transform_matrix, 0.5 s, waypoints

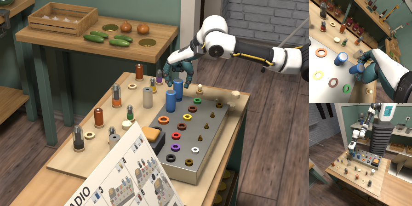R 523 -419 124, 0 -1 -100, 92 -39 0, 36, tips 15 21 124, 23 72 126, 6 72 125, -10 39 65, -21 39 59. Base. Camera 636 896 882, -2 -84 -53, -100 3 0
matrix: 0.390 0.921 -0.004 0.523 0.921 -0.390 -0.009 -0.419 -0.010 0.000 -1.000 0.124; gripper: 0.036; thumb: 0.015 0.021 0.124; index: 0.023 0.072 0.126; middle: 0.006 0.072 0.125; ring: -0.010 0.039 0.065; little: -0.021 0.039 0.059
base: 0.000 0.000 0.000

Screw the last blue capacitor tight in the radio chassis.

matrix: -0.562 0.827 -0.002 0.523 0.827 0.562 0.001 -0.419 0.002 -0.001 -1.000 0.125; thumb: 0.014 0.021 0.124; index: 0.023 0.072 0.125; ring: -0.010 0.040 0.066; little: -0.021 0.039 0.058
